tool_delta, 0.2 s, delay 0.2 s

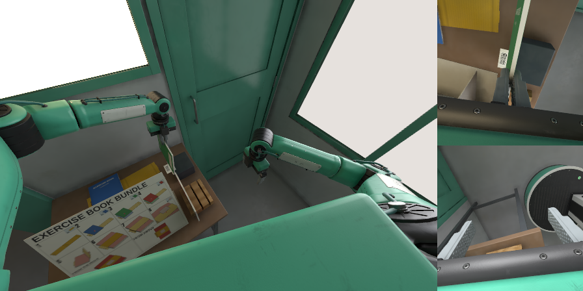R 152 608 348, 0 100 0, 41 0 -91, 110. L -262 552 475, -14 98 -10, 82 17 55, 5. Base. Head -15 50. Camera 787, 0 77 63, 100 0 0

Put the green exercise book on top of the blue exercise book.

R500500500500500500500 L515402546535499496495 B500500500
